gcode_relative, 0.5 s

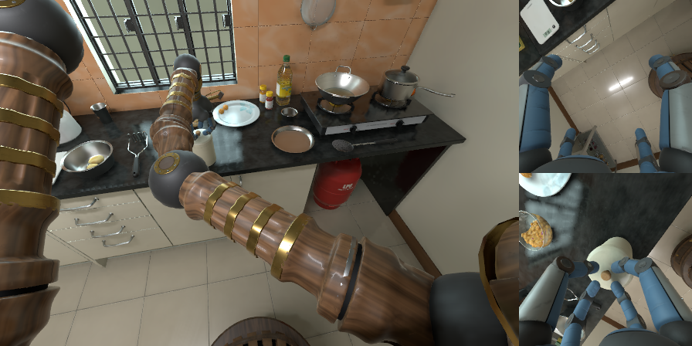R 878 101 173, 24 9 -97, -91 38 -19, 39, tips 0 -30 179, 29 -1 178, -1 29 178, -28 0 178. L 398 607 358, 28 2 -96, 24 -97 5, 195, tips 0 110 179, 110 0 179, 0 -110 179, -110 0 179. Camera 115 -11 721, 65 -13 -75, -19 -98 0

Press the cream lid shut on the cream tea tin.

T1 G91 G1 X-18.6 Y-7.6 Z64.4 A0.7 B-1.5 C0.0 S102.8
T1 M100 (thumb) 0.0 -27.9 0.2
T1 M100 (index) 26.1 1.0 -0.3
T1 M100 (middle) -0.1 26.1 -0.3
T1 M100 (ring) -27.6 0.0 -0.1
T2 G91 G1 X-0.4 Y0.0 Z0.1
